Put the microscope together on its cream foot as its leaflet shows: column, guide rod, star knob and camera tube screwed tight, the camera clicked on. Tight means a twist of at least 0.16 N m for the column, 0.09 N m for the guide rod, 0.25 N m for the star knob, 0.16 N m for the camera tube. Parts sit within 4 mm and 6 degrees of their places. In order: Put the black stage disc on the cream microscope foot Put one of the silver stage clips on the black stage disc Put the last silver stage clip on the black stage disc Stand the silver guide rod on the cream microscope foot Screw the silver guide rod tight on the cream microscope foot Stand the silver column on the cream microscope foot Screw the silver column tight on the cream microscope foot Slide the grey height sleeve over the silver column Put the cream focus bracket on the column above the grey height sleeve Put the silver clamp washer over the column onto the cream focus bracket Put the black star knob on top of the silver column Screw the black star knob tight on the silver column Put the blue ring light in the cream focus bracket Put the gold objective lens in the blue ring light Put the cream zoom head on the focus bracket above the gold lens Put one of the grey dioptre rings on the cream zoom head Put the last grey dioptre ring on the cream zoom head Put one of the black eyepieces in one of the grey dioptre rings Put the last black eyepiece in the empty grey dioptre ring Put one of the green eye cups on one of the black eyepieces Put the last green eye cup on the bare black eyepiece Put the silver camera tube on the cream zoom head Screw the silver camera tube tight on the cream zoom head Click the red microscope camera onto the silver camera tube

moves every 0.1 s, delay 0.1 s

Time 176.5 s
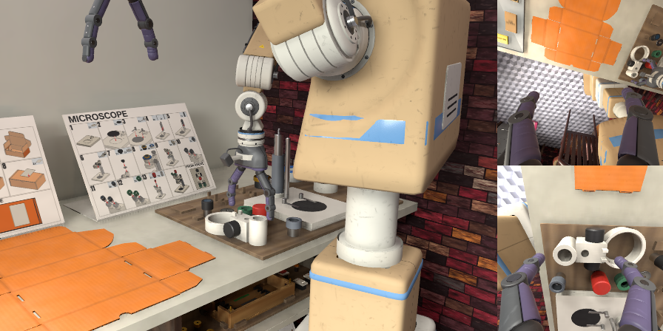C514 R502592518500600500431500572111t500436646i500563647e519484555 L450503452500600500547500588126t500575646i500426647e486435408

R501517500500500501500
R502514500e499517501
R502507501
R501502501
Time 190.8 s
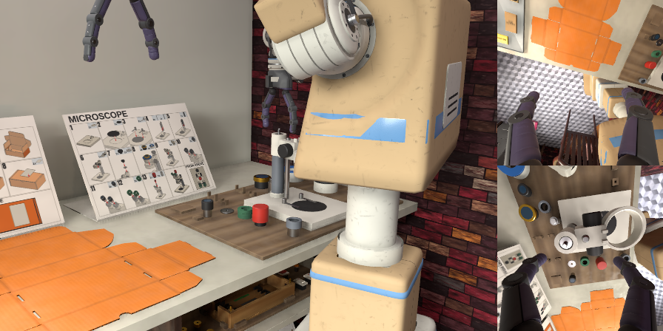C514 R518553580502600499550498414104t500439646i500560647e565464601 L450503453500600500547500588126t500575646i500426647e486435408

R460524486501531501500t500505500i500489500
R462535490501527501500t500506500i500488499
R468542494500521501500t500507500i500489495
R472546497500517501500t500508500i500488489
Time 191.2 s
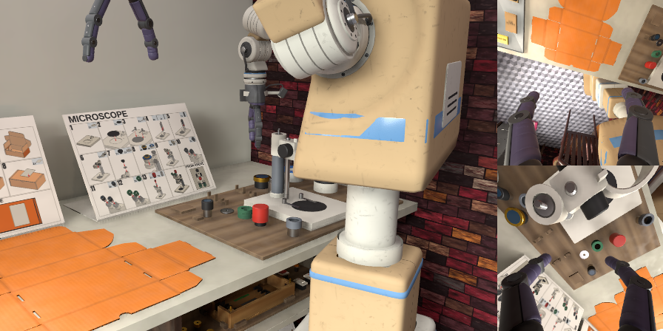C514 R502564574501600499512499401082t500447646i500546646e549469595 L450503452500600500547500588126t500575646i500426647e485435408

R474548498501515501500t500508499i500489486
R476547494501515502500t500508496i500496494
R477547488501517502500t500508492i500497494
R481541484501517502500t500508490
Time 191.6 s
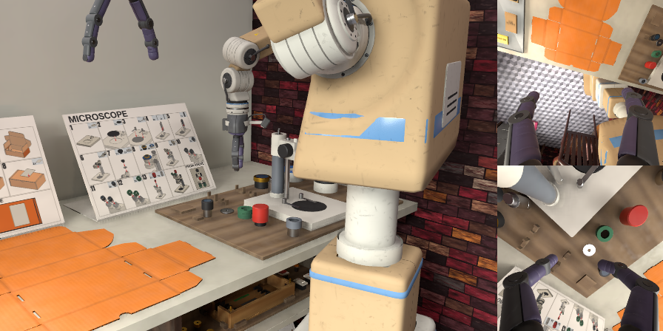C514 R491584572501600499489499401059t500458643i500534634e536484589 L450503452500600500547500588126t500575646i500426647e485435408

R486533483501515501500t500504493
R492525488501511501500t500503495
R496519493500506501500t500502496
R499511498t500503496e497508495
